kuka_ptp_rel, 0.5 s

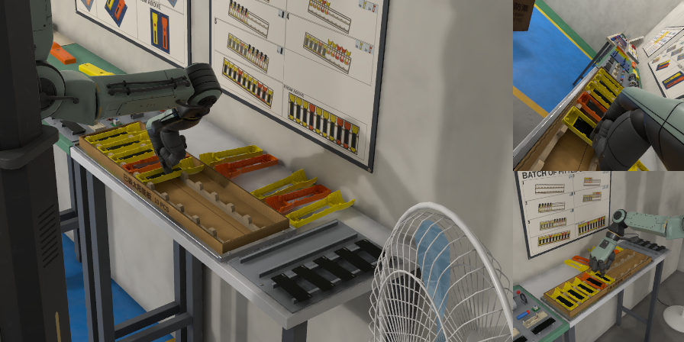R joints 34 -9 93 38 -82 -98, 407 -70 32, 9 -5 -100, 53 85 0, 0, tips 28 52 97, 24 56 148, 8 52 90, -14 48 80. Torso joints 829. Base. Camera -1048 -806 870, 83 31 -46, 36 -93 2

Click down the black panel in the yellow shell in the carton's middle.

PTP_REL {A1 -0.07, A2 0.47, A3 -1.99, A4 0.14, A5 1.18, A6 -0.83}
SET_index({index_x -0.5, index_y -1.1, index_z 0.3})
